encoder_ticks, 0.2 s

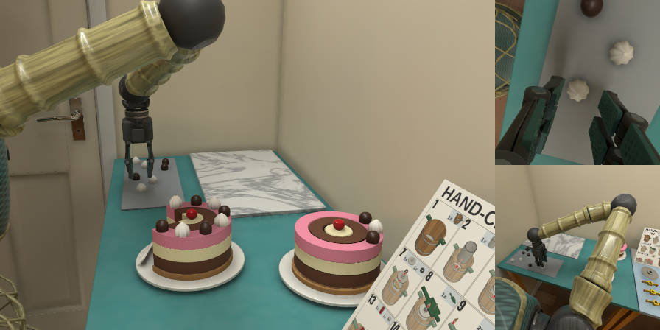R joints 120 32 61 130 103 66 18, 523 -35 60, -1 -1 -100, 94 -34 0, 39. Torso joints 593. Camera 105 -1199 481, 53 79 -32, 83 -55 2
3412,2416,2744,3523,3225,2803,2254,39,593

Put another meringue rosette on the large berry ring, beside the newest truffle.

3409,2413,2744,3525,3221,2797,2258,39,593
